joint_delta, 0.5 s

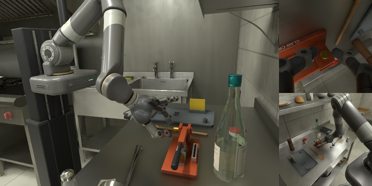R joints -14 49 -33 120 87 74 146, 621 41 72, 47 56 -68, -20 82 53, 26, tips 0 -26 176, 30 124 158, 0 23 178, -30 124 158. Torso joints 883. Camera 902 -577 389, -53 81 -25, 84 53 -5

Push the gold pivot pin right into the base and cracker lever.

R502499500503498502497482t500510500i500501499m500491500r500500500
